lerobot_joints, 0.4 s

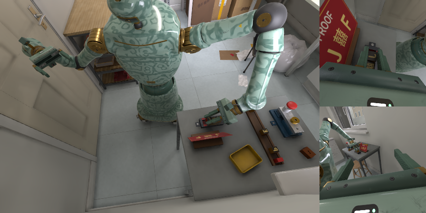R joints 5 47 68 129 -72 96 -60, 358 -344 299, 49 87 -7, 87 -49 6, 110. L joints -11 134 -24 111 -136 -59 55, 454 343 51, 17 -75 -64, -97 -23 2, 23. Torso joints 146. Base. Camera 784 205 732, -49 -14 -86, -11 99 -9
{"right_j1.pos": 5.5, "right_j2.pos": 47.1, "right_j3.pos": 67.5, "right_j4.pos": 129.1, "right_j5.pos": -72.0, "right_j6.pos": 96.3, "right_j7.pos": -60.3, "right_grip.pos": 100, "left_j1.pos": -11.3, "left_j2.pos": 134.5, "left_j3.pos": -23.9, "left_j4.pos": 110.7, "left_j5.pos": -136.4, "left_j6.pos": -59.2, "left_j7.pos": 55.0, "left_grip.pos": 21, "t1.pos": 145.7, "forward.pos": 0.0, "left.pos": 0.0, "turn_left.pos": 0.0}

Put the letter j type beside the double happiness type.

{"right_j1.pos": 5.5, "right_j2.pos": 47.1, "right_j3.pos": 67.5, "right_j4.pos": 129.2, "right_j5.pos": -72.0, "right_j6.pos": 96.2, "right_j7.pos": -60.2, "right_grip.pos": 100, "left_j1.pos": -12.6, "left_j2.pos": 133.5, "left_j3.pos": -23.6, "left_j4.pos": 109.9, "left_j5.pos": -136.8, "left_j6.pos": -58.5, "left_j7.pos": 53.5, "left_grip.pos": 12, "t1.pos": 145.7, "forward.pos": 0.0, "left.pos": 0.0, "turn_left.pos": 0.0}
